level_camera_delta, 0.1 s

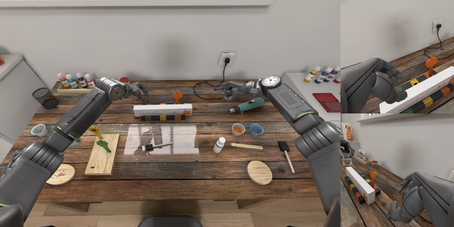R 245 517 511, -59 80 -10, -43 -21 88, 12, tips 15 22 91, 15 57 91, 5 37 62, -8 34 55, -18 33 50. L -116 510 499, 47 88 3, -2 5 -100, 26, tips 12 -20 105, 20 -59 105, 5 -59 106, -8 -34 55, -18 -33 50. Base. Head 0 52. Camera 1439, 0 79 62, 100 0 0

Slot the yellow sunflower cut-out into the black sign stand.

R500500500500500500501t500499500i500500500m500500500r500500500l500500500 L435496461497499499501t500500500i500500500m500500500r500500500l500500500 B500500500
